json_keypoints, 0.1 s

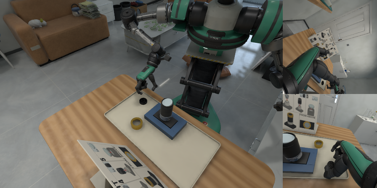R 475 -229 97, 30 28 -91, 80 -59 8, 36, tips 15 12 112, 15 82 113, 6 43 74, -10 40 66, -22 39 59. L 495 239 334, 12 -98 17, -95 -6 32, 96, tips 15 12 123, 21 -106 124, 4 -106 125, -13 -107 122, -28 -104 102. Base. Camera 991 11 667, -62 -33 -71, -44 90 -3
{"right": {"points": [439.6, -262.7, 206.6, 452.7, -212.8, 94.7, 497.7, -245.9, 99.3], "thumb": [15.2, 11.6, 111.7], "index": [15.2, 81.8, 112.6], "middle": [6.3, 43.3, 74.2], "ring": [-9.9, 40.1, 65.7], "little": [-21.7, 39.1, 59.2]}, "left": {"points": [480.7, 356.3, 313.6, 440.1, 235.6, 352.7, 549.8, 242.4, 315.8], "thumb": [15.0, 12.0, 123.1], "index": [21.1, -105.6, 124.2], "middle": [4.0, -106.2, 125.3], "ring": [-12.6, -106.9, 121.5], "little": [-28.1, -104.4, 102.2]}, "base": [0.0, 0.0, 0.000]}

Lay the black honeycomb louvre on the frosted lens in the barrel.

{"right": {"points": [421.6, -270.8, 173.9, 448.7, -221.4, 64.3, 483.4, -265.0, 67.4], "thumb": [15.1, 11.5, 111.2], "index": [15.3, 81.4, 112.2], "middle": [6.3, 43.4, 73.6], "ring": [-10.0, 40.9, 65.0], "little": [-21.5, 39.1, 59.2]}, "left": {"points": [480.9, 356.3, 313.4, 440.3, 235.5, 352.6, 550.1, 242.4, 315.6]}, "base": [-0.2, 0.0, 0.000]}
